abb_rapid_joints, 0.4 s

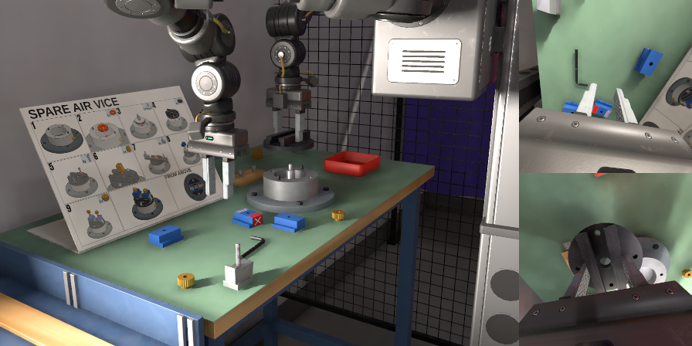R joints 96 20 -111 115 -71 -3 104, 445 -143 130, 0 -1 -100, -98 18 0, 56. L joints 96 40 -119 128 -67 -12 -101, 396 269 107, 0 0 -100, 99 -10 0, 32. Torso joints 837. Base. Camera -156 1120 427, 46 -84 -27, -88 -47 -2
T_ROB_R: MoveAbsJ [95.6,19.7,-111.2,114.9,-70.6,-3.2,104.0], vmax, fine, tool0;
T_ROB_R: g_MoveTo 55.8;
T_ROB_L: MoveAbsJ [95.8,39.7,-119.3,127.9,-66.8,-12.1,-101.2], vmax, fine, tool0;
T_ROB_L: g_MoveTo 32.5;
Set_torso [836.7];
Set_base [0.0,0.0,0.0];

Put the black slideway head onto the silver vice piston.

T_ROB_R: MoveAbsJ [98.4,5.9,-110.8,117.7,-68.7,-1.7,117.5], vmax, fine, tool0;
T_ROB_R: g_MoveTo 41.9;
T_ROB_L: MoveAbsJ [96.0,39.8,-119.3,128.3,-66.9,-12.0,-100.9], vmax, fine, tool0;
Set_torso [834.9];
